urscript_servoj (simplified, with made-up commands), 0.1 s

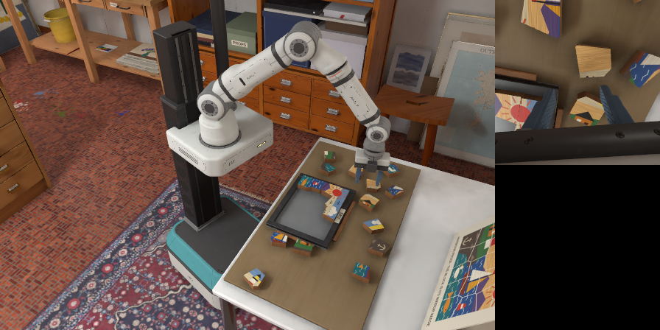R joints -26 45 96 0 39 83, 571 251 77, 0 -1 -100, 83 55 -1, 59. Torso joints 479. Base. Camera 1089 -761 1078, -58 50 -65, 68 73 -4
servoj([-0.4577, 0.7852, 1.6816, -0.0061, 0.6814, 1.4460])
rq_move(119)
set_torso([0.479])
set_base([0.000, 0.000, 0.0000])

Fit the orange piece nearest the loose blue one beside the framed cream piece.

servoj([-0.5058, 0.8232, 1.6187, 0.0021, 0.6987, 1.4268])
